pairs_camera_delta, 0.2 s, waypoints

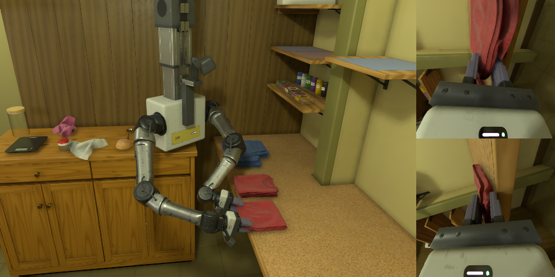R 170 379 1331, 95 17 25, -25 90 34, 19. L 150 322 1462, 96 29 -2, -25 86 44, 27. Base. Camera 891, 2 -92 -39

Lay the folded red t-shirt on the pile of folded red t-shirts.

R: position x=-1 y=+4 z=+1 rotation rx=-0.6 ry=+0.0 rz=+0.5 grip=-10 | L: position x=-1 y=+5 z=+1 rotation rx=+0.2 ry=-0.3 rz=+0.6 grip=-20 | base forward=+0 left=+0 turn_left=+0.0
